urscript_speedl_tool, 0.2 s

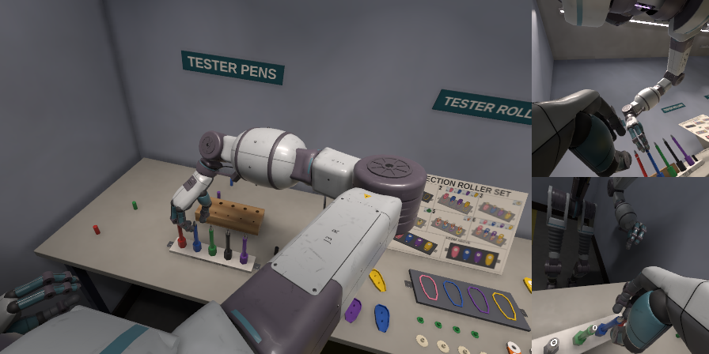R -167 607 555, 8 100 6, -83 10 -55, 21, tips 21 37 153, 34 79 154, 9 79 154. L -417 632 323, 73 26 62, -20 96 -17, 30, tips 22 -33 154, 30 -83 155, 6 -84 154. Base. Camera 1598, 5 60 80, 100 -8 0

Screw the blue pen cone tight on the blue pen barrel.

speedl(in_tool([-0.004, 0.003, 0.012, 0.03, -0.19, -2.09]), a=5) # right
rq_move(208) # right
set_thumb([0.000, 0.000, 0.000]) # right
set_index([0.000, 0.000, 0.000]) # right
set_middle([0.000, 0.000, 0.000]) # right
speedl(in_tool([0.000, 0.000, 0.000, 0.00, 0.00, 0.00]), a=5) # left
rq_move(191) # left
set_thumb([0.000, 0.000, 0.000]) # left
set_index([0.000, 0.000, 0.000]) # left
set_middle([0.000, 0.000, 0.000]) # left
set_base([0.000, 0.000, 0.00])
